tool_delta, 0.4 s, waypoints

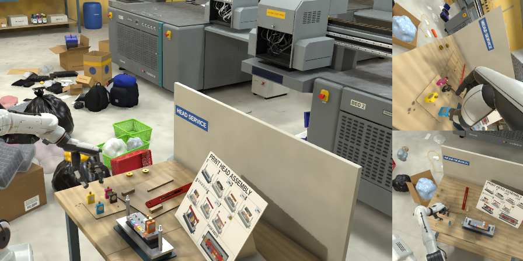R -390 934 1669, 28 89 -37, 81 -1 58, 25, tips 21 34 177, 22 99 178, 8 61 105, -14 57 94, -30 56 84. Base. Camera 1055, 1 39 92, 100 -3 0

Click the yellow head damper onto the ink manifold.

R545495521501502501499t500500500i500499500m500500500r500500500l500500500 B500500500
